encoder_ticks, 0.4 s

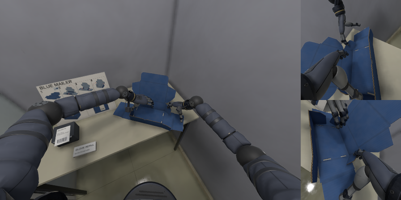R joints 38 28 -43 77 52 -60 -3, 598 -144 65, -12 7 -99, 84 54 -7, 96, tips 15 -26 115, 21 120 115, 4 120 117, -13 120 113, -28 116 93. L joints 69 33 -90 78 88 -38 -38, 604 85 113, 17 4 -98, -28 96 -1, 96, tips 15 25 115, 21 -119 116, 4 -120 117, -12 -120 113, -28 -117 93. Torso joints 772. Base. Camera 130 4 704, 69 4 -73, 5 -100 0
2475,2361,1563,2929,2638,1370,2014,96,15,-26,115,21,120,115,4,120,117,-13,120,113,-28,116,93,2830,2424,1028,2940,3051,1614,1621,96,15,25,115,21,-119,116,4,-120,117,-12,-120,113,-28,-117,93,772,0,0,2048

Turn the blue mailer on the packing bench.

2476,2361,1563,2928,2639,1370,2014,96,15,-26,115,21,120,116,5,121,117,-13,120,113,-28,117,92,2779,2367,1045,2828,3077,1637,1539,96,15,26,115,21,-120,115,4,-121,117,-13,-121,113,-28,-117,93,772,0,0,2048
